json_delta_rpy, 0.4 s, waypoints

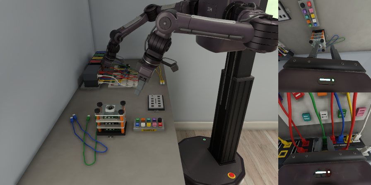R 654 -385 47, 37 -10 -92, 26 97 0, 15. L 554 295 249, 34 -17 -93, 47 88 1, 40. Base. Camera 712 1038 640, -18 -86 -47, -97 22 -3

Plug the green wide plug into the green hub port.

{"right": {"position": {"x": 8.9, "y": -2.4, "z": -1.0}, "rotation": {"roll": -0.1, "pitch": -0.3, "yaw": 0.0}, "grip": 0.00}, "left": {"position": {"x": 0.5, "y": 0.0, "z": -0.5}, "rotation": {"roll": 0.1, "pitch": 0.1, "yaw": 0.0}}, "base": {"forward": -0.2, "left": 0.1, "turn_left": 0.0}}
